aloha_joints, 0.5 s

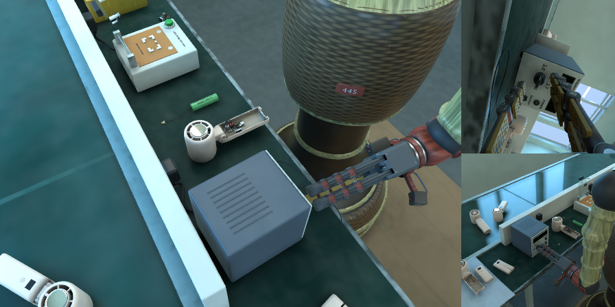R joints -34 34 76 74 84 -85 72, 483 -27 56, 63 -77 -9, 35 18 92, 44. Torso joints 246. Camera 823 -65 656, -53 -19 -82, -28 96 -4
[-0.591, 0.598, 1.318, 1.299, 1.469, -1.490, 1.248, 0.33, 0.246]

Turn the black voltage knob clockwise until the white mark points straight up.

[-0.524, 0.613, 1.312, 1.279, 1.401, -1.497, 1.245, 0.11, 0.246]
